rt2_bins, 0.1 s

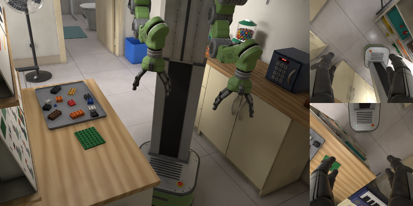R 385 -53 243, 0 0 -100, 0 100 0, 125, tips 18 -70 147, 18 70 147, -18 70 147, -18 -70 147. L 354 293 204, 0 0 -100, 0 -100 0, 126, tips 18 74 147, 18 -74 147, -18 -74 147, -18 74 147. Base. Camera 1341 169 781, -83 -18 -53, -25 96 7

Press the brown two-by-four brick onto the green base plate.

0 132 117 124 128 128 127 41 128 129 128 128 126 128 128 126 128 128 130 128 128 128 128 128 128 128 0 128 128 128 128 128 128 128 128 128 128 128 128 128 128 128
